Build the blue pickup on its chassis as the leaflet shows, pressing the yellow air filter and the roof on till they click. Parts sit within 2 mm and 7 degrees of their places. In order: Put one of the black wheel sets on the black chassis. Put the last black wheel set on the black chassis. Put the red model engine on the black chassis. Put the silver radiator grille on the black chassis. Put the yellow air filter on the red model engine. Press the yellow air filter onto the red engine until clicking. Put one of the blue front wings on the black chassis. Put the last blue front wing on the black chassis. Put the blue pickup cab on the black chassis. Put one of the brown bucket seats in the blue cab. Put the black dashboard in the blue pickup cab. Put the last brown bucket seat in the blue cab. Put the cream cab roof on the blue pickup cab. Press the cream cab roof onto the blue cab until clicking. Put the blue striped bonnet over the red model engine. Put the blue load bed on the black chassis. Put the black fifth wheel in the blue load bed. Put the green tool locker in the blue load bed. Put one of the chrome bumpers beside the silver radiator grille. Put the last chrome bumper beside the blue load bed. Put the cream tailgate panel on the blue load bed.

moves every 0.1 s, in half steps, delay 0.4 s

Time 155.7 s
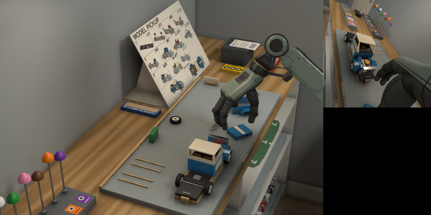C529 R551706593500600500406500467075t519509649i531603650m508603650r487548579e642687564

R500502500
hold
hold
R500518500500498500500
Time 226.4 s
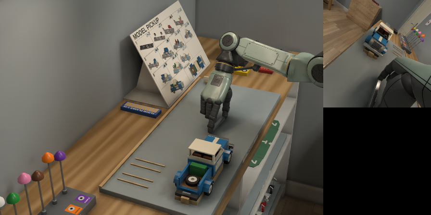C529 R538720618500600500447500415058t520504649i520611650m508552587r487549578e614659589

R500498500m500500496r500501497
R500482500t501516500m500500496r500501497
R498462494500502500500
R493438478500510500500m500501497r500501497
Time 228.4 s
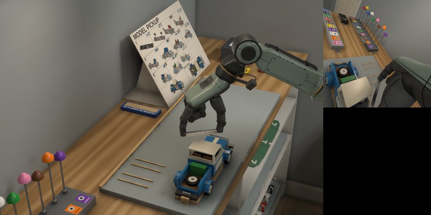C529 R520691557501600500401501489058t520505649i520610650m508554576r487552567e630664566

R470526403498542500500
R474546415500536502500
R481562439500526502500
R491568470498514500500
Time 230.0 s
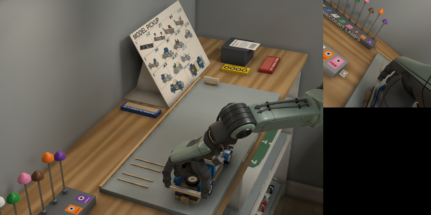C529 R508713519500600500410500543058t520505649i520610650m508554576r487552567e613660551

R500504502
R500508500
R500508500
R500506500
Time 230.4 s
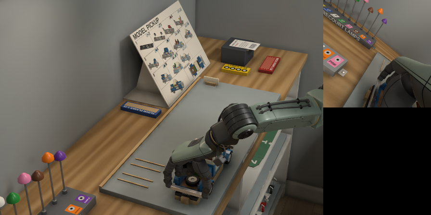C529 R509713520499600500410499543058t520505649i520610650m508554576r487552567e614660552

hold
hold
Rt501509501i500491501
Rt500501500i500499500
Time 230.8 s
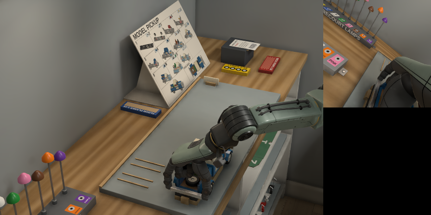C529 R509715520499600500410499543058t520505649i520610650m508554576r487552567e614660552

Rt500499500i500501500
hold
Rt500499500i500501500
Rt500499500
Rt500496500i500504500
hold
R500500500t500496500i500502500m500499503r500499502
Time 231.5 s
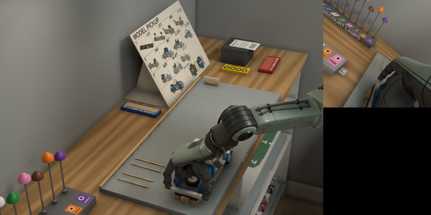C529 R509715520499600500410500543061t520503649i520612650m508554576r487552567e614660552

Rt500497500m500498508r500497507
R500490500i500499500m500498509r500497509
R500472500m500499509r500497508
R500454500m500500506r500499506
R500442500
R500450500m500501502r500500502
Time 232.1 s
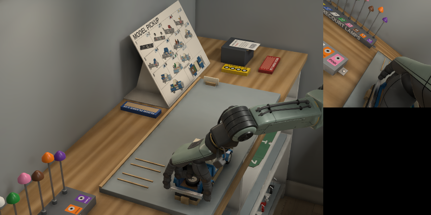C529 R509715520499600500410499543068t520498649i520616650m508553579r487551569e614660552

R500474500r500500501
Rm500500501
hold
hold
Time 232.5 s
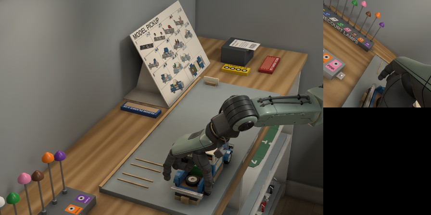C529 R509706520499600499410499543068t520497649i520615650m508552588r487548578e614660552

Rt499500500m500500501
Rt499498500i503503500m499501511
Rt499495500i506506500m498510535
Rt500492499i508509499m499542554
Rt500492499i508507499m501570547
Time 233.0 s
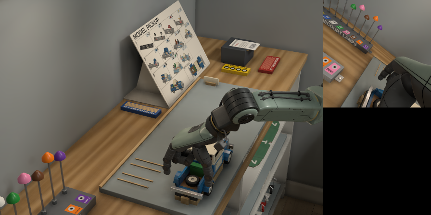C529 R509703520499600500410499543068t520497649i520615650m508552590r487548579e613660551

Rm502554526
Rm502533504
Rm501513499
hold
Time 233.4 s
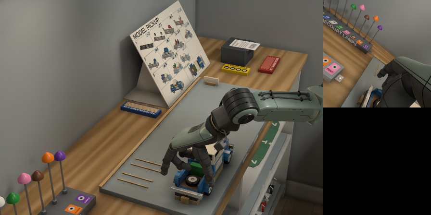C529 R509703520499600500410499543089t519491648i526623650m506574637r487548579e613660551

Rm500505500
R500494502500502500500t500507501i500495501m500496500
R502472506t500511501i500491501m500491500
R503450518502506500500t500513501i500489500m500488500
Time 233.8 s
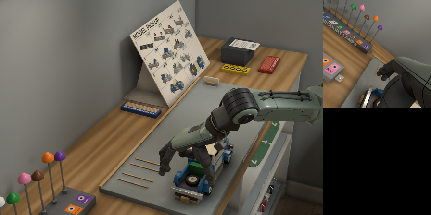C529 R509703520499600500410499543115t519487647i530625649m508623650r487548579e613660551

R510442548502512500500t500512500i500490500m500489500
R515446579500520500500t500511500i501490500m500489500
R518464597500526500500t500511500i501490500m500489500
R519482607502528500500t500511500i500489500m500489500
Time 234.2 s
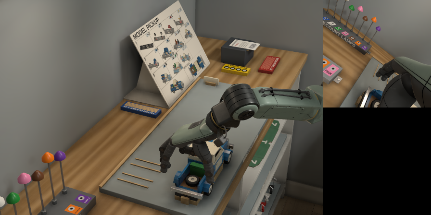C529 R509699521499600500410499544104t519495648i530618650m508619650r487548579e613660551

R519496611502528500500t500511500i500489500m500489500
R519504611502528502500t500511500i500489500m500489500
R519512611504530500500t500510500i500489500m500489500
R519514611504530500500t500509500i500489500m500489500
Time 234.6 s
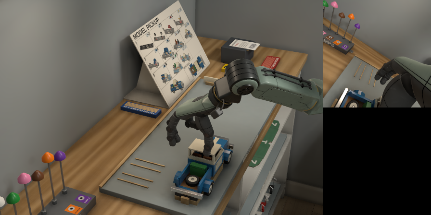C529 R512689539498600500419499558077t519509648i531605650m508605650r487548579e615661555

R519516609502530500500t500509500i500489500m500489500
R519516611504528500500t500509500i500489500m500489500
R519516611504528500500t500509500i500489500m500489500
R519516609504530500500t500509500i500495500m500495500
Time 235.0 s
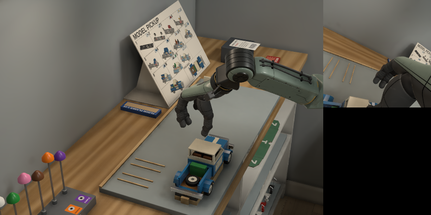C529 R516690563498600501433498574051t519522648i531592650m508591650r487548579e619662560

R519516609504530500500t500503500i500495500m500496500
R519516609504528502500t500503500i500498500
R519516611504528502500t500501500
R519514611504530500500t501506499i499496499m500496499r500500498
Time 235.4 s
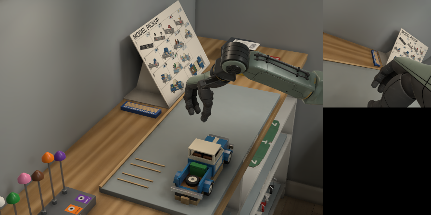C529 R521693587498600503451497587027t519532649i531578650m508578650r487548579e622663564

R519514611502530500500t500502500i500499500m500499500r500500501
R519516609502528500500i500501500m500501500r500500501
R517516609504528500500
R517516611504530500500i500501500m500501500
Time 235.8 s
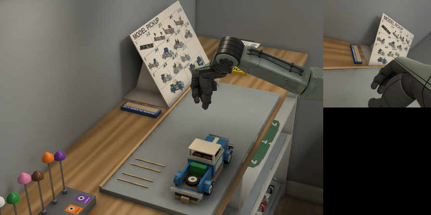C529 R525696612498600504471495596020t520536649i531575650m508575650r487548579e622663568

R517514611504530498500
R517514611504528498500
R517516611504528500500
R519516611504530500500
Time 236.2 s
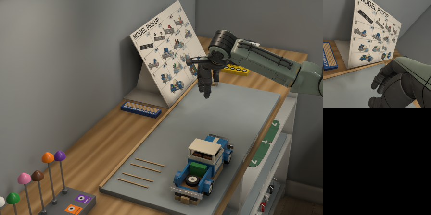C529 R529700636499600505493495600019t520538649i531575650m508575650r487548580e617662573

R519514611504530500500
R517514609504528500500
R516514605502526498500
R514512597502524498500
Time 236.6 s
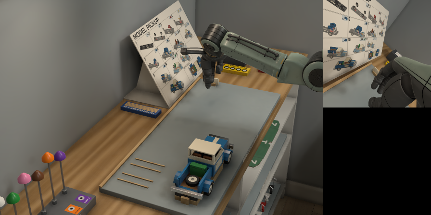C529 R533703660501600507515493599019t520537649i531575650m508575650r487548580e608658583

R511508575504520500500
R508506550504514500500
R505502524502506500500
hold
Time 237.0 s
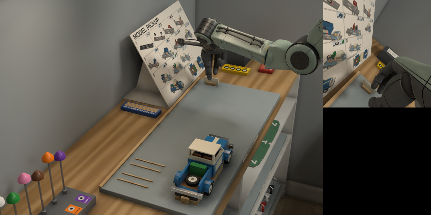C529 R537706684504600507535492593019t520538649i531575650m508575650r487548580e599651596

hold
hold
hold
R498504500
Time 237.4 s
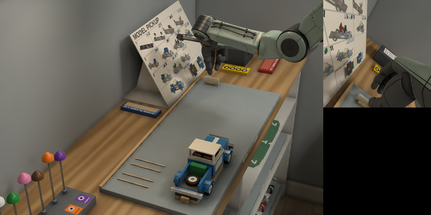C529 R539707693504600508543491590019t520537649i531575650m508575650r487548580e594645604

R498520500
R498534498
R500538498
R500532500
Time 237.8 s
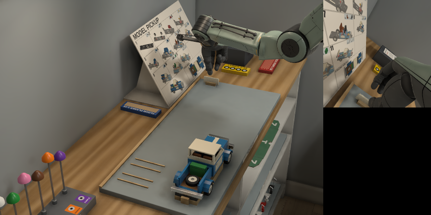C529 R539708693504600508543491590019t520537649i531575650m508575650r487548580e594645604

R500518500
R500506500
hold
hold
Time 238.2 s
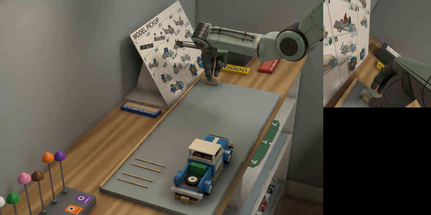C529 R539715693504600508543491590019t520537649i531575650m508575650r487548580e593644605

Rt500502500i500499500m500499500
Rt500505500i500495500m500496500
Rm500496500
Rt500505500i500495500m500495500
Rt500504500i500495500m500495500
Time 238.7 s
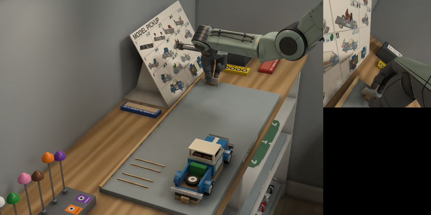C529 R539716693504600508543491590019t520538649i531575650m508575650r487548580e592644605

Rt500504500i500495500m500495500
Rt500504500i500495500m500495500
Rt500504500i500495500m500495500
Rt499500500i500499500m500498500
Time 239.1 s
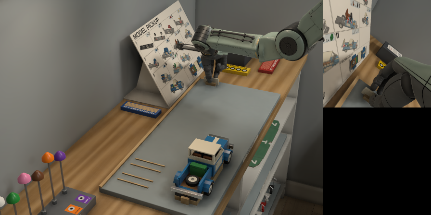C529 R539716693504600508543491590008t520543649i531570650m508570650r487548580e592644605

Rt501510497i499496498m500497498r500500498
Rt502520492i498492496m499493495r500500496
Rt503527489i497488495m499490494
Rt503525489r500500496
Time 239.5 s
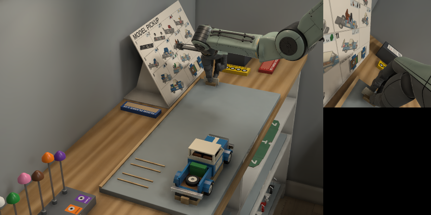C529 R539716693504600508543491590001t520545649i531565651m508565650r487548580e592644605

Rt503524490i497487495m499489495r500500497
Rr500500497
Rr500501497
hold
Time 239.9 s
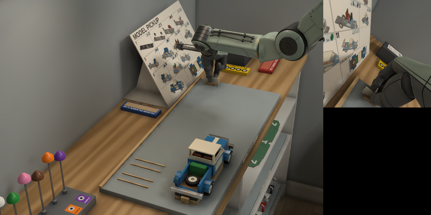C529 R539716693504600508543491590000t520548648i531565650m508565649r487548576e592644605

R500496500r500501497
R500484500
R500470496r500501497
R497462478500488500500
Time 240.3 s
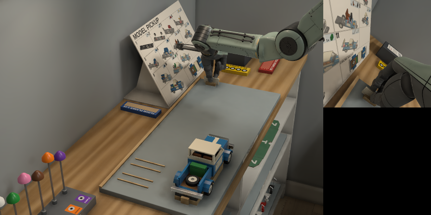C529 R539716693504600508543491590000t520548648i531565650m508565649r487549572e592644605

R492462456498476498500
R489472431498464498500r500502498
R488480415500456498500
R486486403500450498500
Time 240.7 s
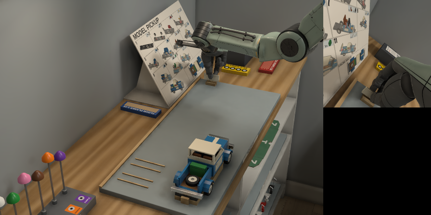C529 R539711692504600508542491591000t520548648i531565650m508565649r487550569e593645604

R482484397498446498500
R483484393498442500500
R483484389498442500500
R481484389500442498500
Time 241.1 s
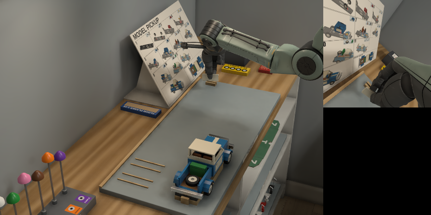C529 R536705676503600509514490599000t520548648i531565650m508565649r487552567e603654593

R481484389500440498500
R481486391498440498500
R481486391498442498500
R481484391498442500500
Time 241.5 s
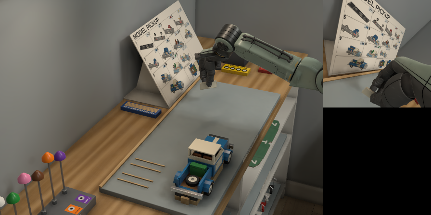C529 R532701653500600510471491595000t520548648i531565650m508565649r487552567e617661579

R481484389498442500500
R481484389500440500500
R483484391500440498500
R481484391498442498500
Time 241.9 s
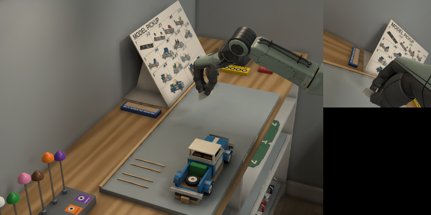C529 R528698629498599510433491573000t520548648i531565650m508565649r487552567e628664571

R481484391498442500500
R481484391498440500500
R481484391498440500500
R481484391500442500500
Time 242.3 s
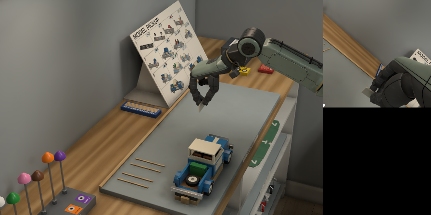C529 R524694605495599510408491537000t520548648i531565650m508565649r487552567e635665567

R481484389500442500500
R481484389498440498500
R479484391498440498500
R479486391498442500500
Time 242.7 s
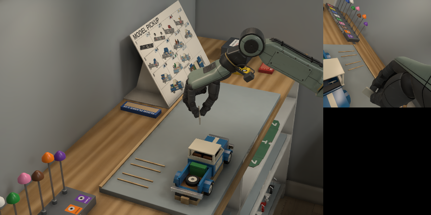C529 R520690581491599508401492494000t520548648i531565650m508565649r487552567e634665567

R481490391498442500500
R481500391498440500500
R481512391500440500500
R482530403500448500500
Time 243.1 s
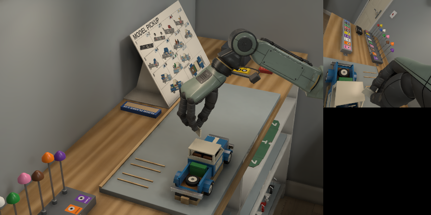C529 R516686557489599505413493451000t520548648i531565650m508565649r487552567e627664567

R485552421498458502500
R490562448496472502500
R495558476498486500500
R498540492
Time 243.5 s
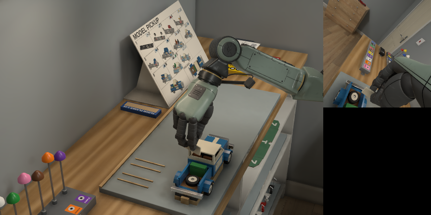C529 R512688533488599501442494419000t520548648i531565650m508565649r487552567e614661565

R500518498
hold
hold
R500500500
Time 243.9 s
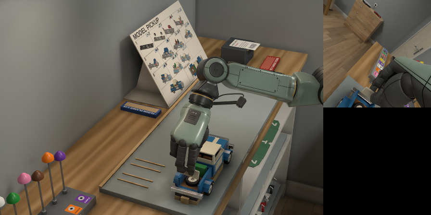C529 R510700523488599498458493410000t520548648i531565650m508565649r487552567e609660563

R500502500498500500500t502523491
R502502500496498500500
R502504500
hold
R500504500
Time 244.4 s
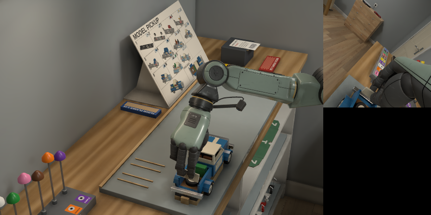C529 R510701523488599498457493410000t520548648i531565650m508565649r487552567e610660563

R500506500
R502506500
R504504500
hold
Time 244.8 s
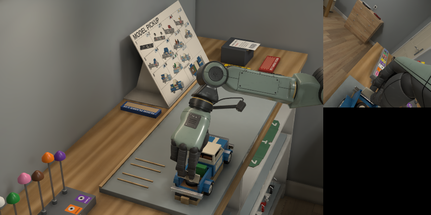C529 R510702523488599496458491410000t519547648i531564650m508565649r487552567e610660563

R500502500
R500504500
R500506500
R500506500498500498500
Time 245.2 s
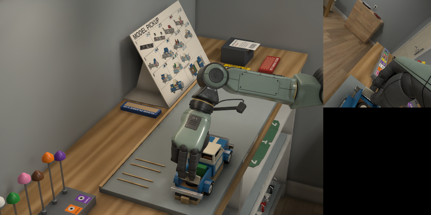C529 R511703523488599496458491410000t519547648i531564650m508565649r487552567e610660563

R498506500498500496500
hold
hold
hold
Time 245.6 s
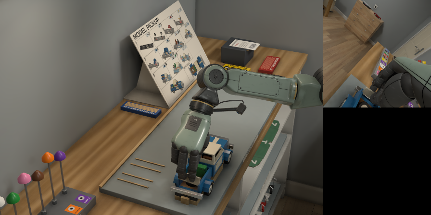C529 R511704523488599496458491410000t519547648i531564650m508565649r487552567e610660563

R500500502498500498500
R498502502496500494500
R496506502496500492500
R494510504496500492500
R496510502496500492500
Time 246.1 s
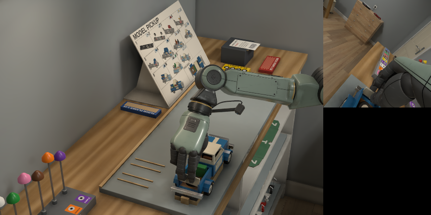C529 R510704523490599495458491410000t519547648i531564650m508565649r487552567e609660563

R498508500
R500508500
R500510500
R500510500
